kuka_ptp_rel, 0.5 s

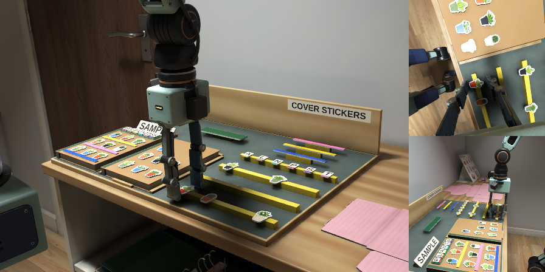R joints 8 28 11 127 -11 26 -84, 407 11 41, 0 0 -100, 99 10 0, 49. Torso joints 345. Camera -84 -603 400, 63 71 -33, 73 -68 -6

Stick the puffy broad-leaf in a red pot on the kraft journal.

PTP_REL {A1 0.26, A2 -0.68, A3 0.29, A4 0.06, A5 0.23, A6 0.66, A7 -0.19}
GRIP(34.8)
